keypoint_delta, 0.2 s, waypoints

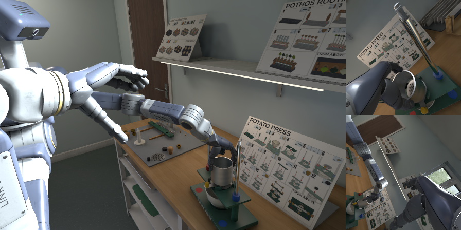R -92 136 385, 58 71 41, 14 -58 80, 96, tips 15 -12 123, 21 106 124, 4 106 125, -13 107 122, -28 104 102. L 156 479 682, 0 100 0, -94 0 -33, 74, tips 14 -2 125, 23 -91 126, 7 -91 125, -10 -43 56, -22 -42 51. Base. Camera 675, -2 37 93, 100 6 0

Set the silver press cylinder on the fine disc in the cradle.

R500500500 L500503501514500504487500495t500486500i499506500m499507500r500500500l501501501 B500500500
